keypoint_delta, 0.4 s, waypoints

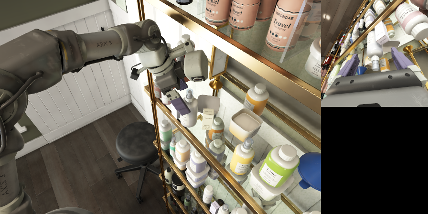R 34 489 470, 43 90 -4, 2 4 100, 94. Camera 602, -5 74 67, 100 7 0

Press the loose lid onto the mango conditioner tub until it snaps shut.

R600523518516491498521490498
